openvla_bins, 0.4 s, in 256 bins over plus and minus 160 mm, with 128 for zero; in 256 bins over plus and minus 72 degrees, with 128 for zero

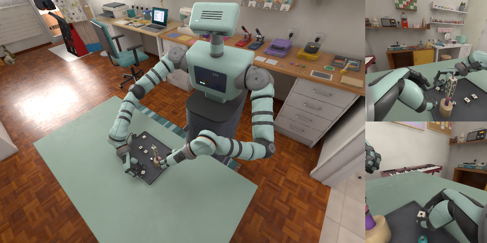R -188 233 749, 73 57 38, -20 71 -67, 8, tips 13 25 105, 13 55 105, 5 36 62. L -74 152 676, -51 17 84, 64 -57 51, 30, tips 13 -18 104, 18 -61 105, 4 -60 105. Base. Camera 718, -5 -69 -73

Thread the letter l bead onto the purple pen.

129 128 128 129 128 128 0 128 132 127 129 126 127 128 128 127 128 128 128 128 128 128 94 128 128 128 128 128 128 128 128 128 128 128 128
